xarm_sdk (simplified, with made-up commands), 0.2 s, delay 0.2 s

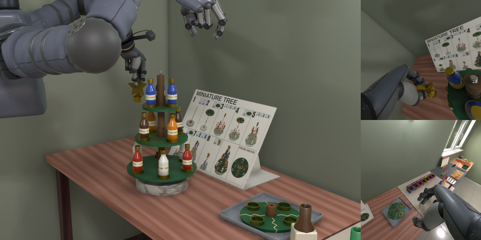R 476 -338 1333, 31 30 -90, 69 -72 0, 43, tips 14 18 124, 24 75 125, 6 76 125, -10 40 66, -22 39 60. L 457 181 1125, 0 0 -100, -64 -77 0, 7, tips 15 -33 124, 24 -55 125, 6 -55 125, -10 -43 56, -22 -42 51. Base. Camera 34 -1324 1409, 35 90 -26, 93 -36 0
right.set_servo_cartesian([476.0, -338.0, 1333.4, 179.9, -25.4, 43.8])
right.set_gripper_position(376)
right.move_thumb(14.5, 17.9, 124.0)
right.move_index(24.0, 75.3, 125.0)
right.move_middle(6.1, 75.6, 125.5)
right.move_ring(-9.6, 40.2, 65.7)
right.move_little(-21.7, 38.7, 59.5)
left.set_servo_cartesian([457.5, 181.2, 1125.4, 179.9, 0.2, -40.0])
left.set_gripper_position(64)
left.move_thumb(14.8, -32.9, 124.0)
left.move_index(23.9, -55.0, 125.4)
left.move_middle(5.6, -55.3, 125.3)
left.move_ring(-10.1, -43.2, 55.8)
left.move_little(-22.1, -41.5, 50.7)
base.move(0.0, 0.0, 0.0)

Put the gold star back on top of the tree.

right.set_servo_cartesian([476.0, -337.2, 1333.5, 179.9, -25.4, 43.8])
right.set_gripper_position(377)
right.move_thumb(14.6, 17.9, 124.0)
right.move_index(24.0, 74.9, 125.0)
right.move_middle(6.0, 76.0, 125.1)
right.move_ring(-9.7, 40.3, 64.8)
right.move_little(-21.5, 38.7, 59.5)
left.set_servo_cartesian([481.8, 118.1, 1220.5, 179.5, 0.1, -65.3])
left.set_gripper_position(0)
left.move_thumb(16.1, -46.7, 119.9)
left.move_index(21.7, -47.5, 122.5)
left.move_middle(5.3, -48.6, 122.2)
left.move_ring(-10.2, -43.4, 55.6)
left.move_little(-21.8, -41.5, 50.6)
